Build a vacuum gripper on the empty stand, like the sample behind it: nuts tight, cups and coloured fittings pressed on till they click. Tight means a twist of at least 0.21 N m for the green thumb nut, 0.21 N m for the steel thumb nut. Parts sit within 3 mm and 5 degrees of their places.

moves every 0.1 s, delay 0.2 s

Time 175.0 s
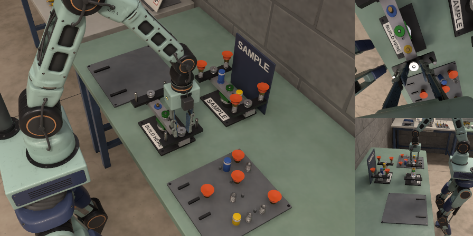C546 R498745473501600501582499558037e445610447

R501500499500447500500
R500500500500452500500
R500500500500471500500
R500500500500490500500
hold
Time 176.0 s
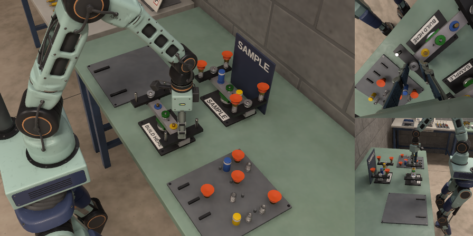C546 R499745473501600500498500600029e447610442

hold
R500500500500504500500
R500500500500522500500
R500500500500542500500
R500500500500551500500
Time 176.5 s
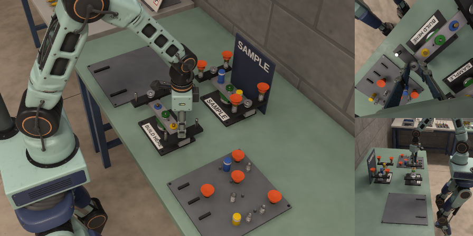C546 R499745473501600500512499599028e446610443

R500500500500552500500
R500500500500553500500
R500500500500551500500
R500500500500553500500
R500500500500553500500
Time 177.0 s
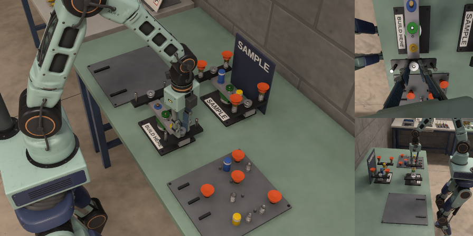C546 R499745473501600500585499553028e444610449

R500500500500552499500
R500500500500553499500
R500500500500554500500e494500514
R500500500500553500500
R500500500500551500500
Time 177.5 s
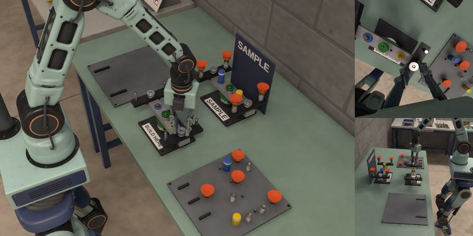C546 R499745473501600501585500447028e442610455

R500500500500553500500
R500500500500552500500
R500500500500552500500
R500500500500553500500
R500499500500552500500
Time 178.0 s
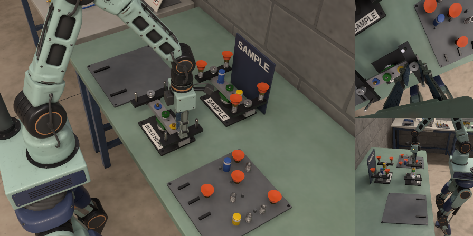C546 R499745473501600501501501400028e440610461

R500499500500552500500
R500499500500553500500
R500499500500553500500
R500499500500552500500e493504517
R500499501500553500500
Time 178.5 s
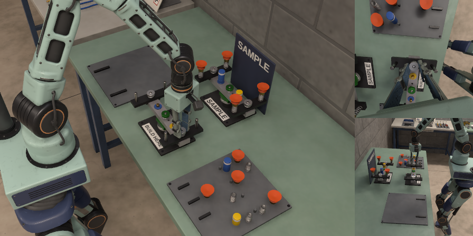C546 R499745473501600501416501445028e437612467

R500499501500552500500
R500499501500553500500
R500499501500549500500
R500499501500529500500
R500499501500510500500
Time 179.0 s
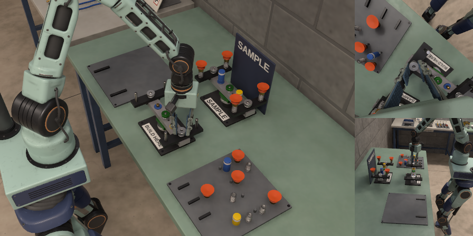C546 R499745473501600501408501540028e434615477

hold
hold
R500499501500499500510
R500499501500499500509
hold
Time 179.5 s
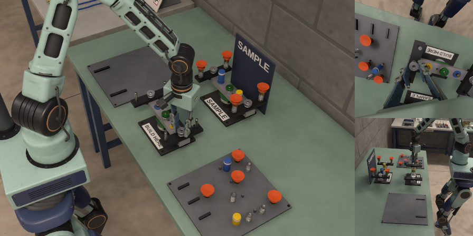C546 R499745473501600500413501549028e434615478

hold
R499500499500488500500
R499500499500467500500
R500500499500452500500
R500500500500448500500
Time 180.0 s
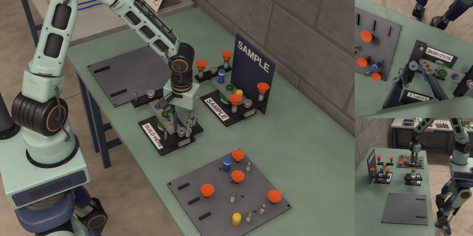C546 R498745473501600501402501517037e434614475

R500500500500447500500
R500500500500447500500
R500500500500447500500
R500500500500448500500
R500500500500448500500
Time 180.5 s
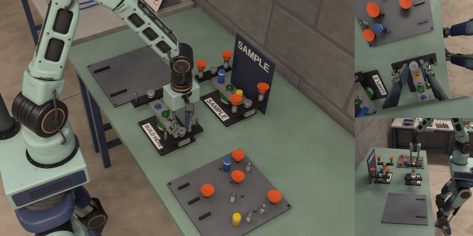C546 R498745473501600501433501426037e437611466

R500500500500447500500
R500500500500447500500
R500500499500448500500
R500500499500448500500
R500500500500449500500
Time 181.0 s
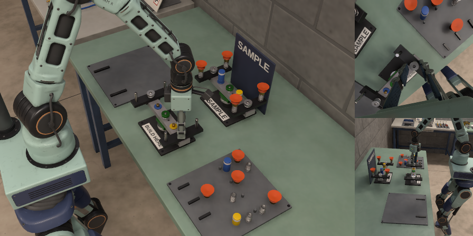C546 R499745473501600501527500404037e440610459

R500500500500447500500
R500500500500448500500
R500500500500448500500e503499494
R500500500500448500500
R500500501500447500500
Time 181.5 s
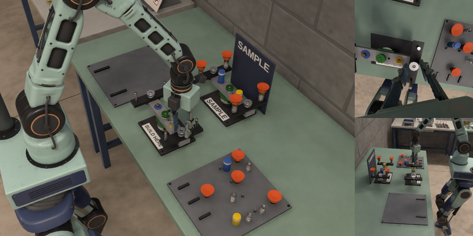C546 R498745473501600501592500462037e442609454

R500500500500447500500
R500500500500449500500
R500500500500447500500
R500500500500447500500
R500500500500448500500
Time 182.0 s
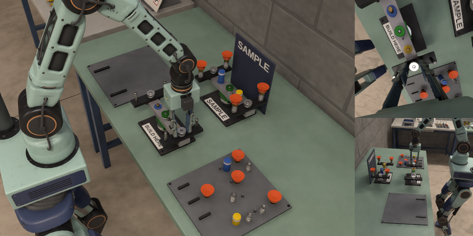C546 R498745473501600501575499567037e445609448

R500500500500449500500
R500500499500447500500
R500500499500460500500
R500500500500482500500
hold
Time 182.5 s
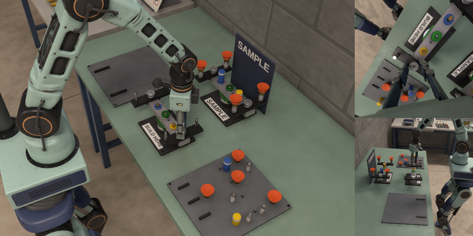C546 R498745473501600500498500600037e447610442

hold
R500500500500500500481
hold
hold
hold
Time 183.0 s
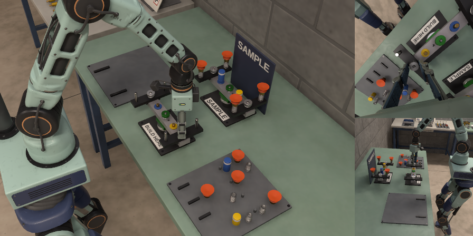C546 R498745473501600500497500600029e447610442

hold
hold
R500500500500513500500
R500500500500534500500
R500500500500547500500
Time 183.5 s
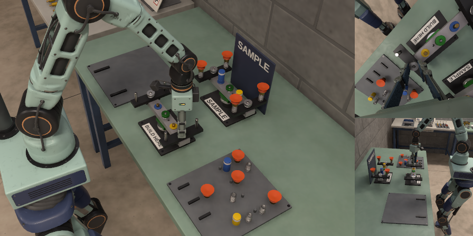C546 R498745473501600500512500599028e447610443

R500500500501553500500
R500500500500552500500
R500500500500553499500
R500500500500553499500
R500500500500552500500
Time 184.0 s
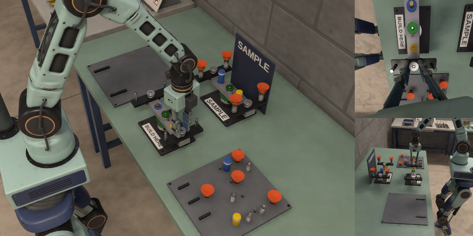C546 R499745473501600501585499553028e445609448

R500500500500552500500
R500500500500553500500e494500513
R500500500500552500500
R500500500500551500500
R500500500500553500500
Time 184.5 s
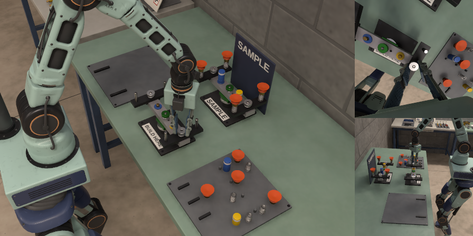C546 R499745473501600501585500448028e442610454

R500499500500553500500
R500499500500552500500
R499499500500553500500
R499499500500553500500
R499499500500553500500
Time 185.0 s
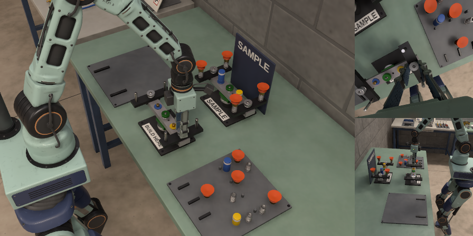C546 R499745473501600501501501400028e440610460

R500499500500553500500
R500499500500552500500e494503516
R499499500500553500500
R499499501500552500500
R499499501500552500500
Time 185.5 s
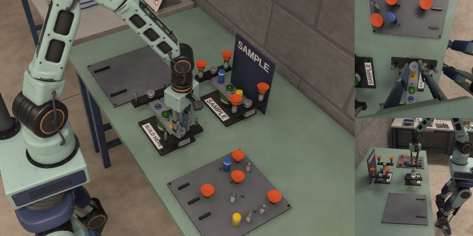C546 R499745473501600500416501445028e437612467

R500499501500553500500
R500499501500553500500
R500499501500552500500
R500499501500540500500
R500499501500518500500
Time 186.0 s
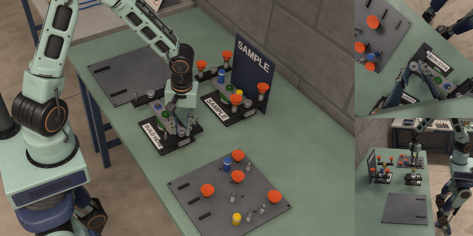C546 R499745473501600500408501540028e434614476

R500498501500505500500
hold
hold
R500498501500499500510
R500498501500499500509
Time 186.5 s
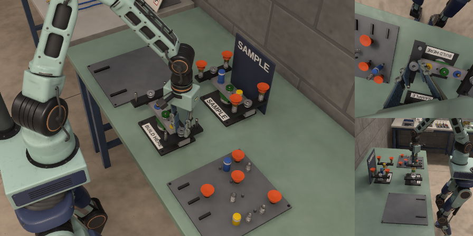C546 R499745473501600500413501549028e434615478

hold
R499500500
R500501500500487500500
R500501499500466500500
R500500499500452500500
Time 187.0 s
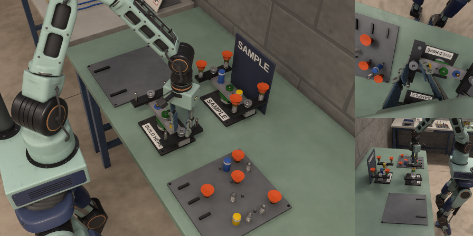C546 R498745473501600500409501542037e434615477

R500500499500448500500
R500500500500447500500
R500500500500448500500
R500500500500449500500
R500499500500448500500
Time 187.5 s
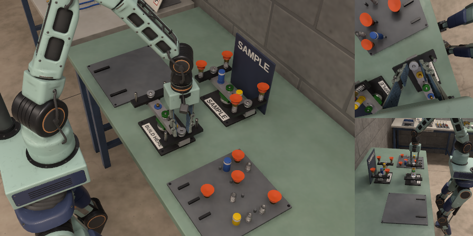C546 R499745473501600500414501449037e437612468

R500500499500448500500
R500500500500448500500
R500500500500448500500
R500500500500447500500e503499492
R500500500500447500500
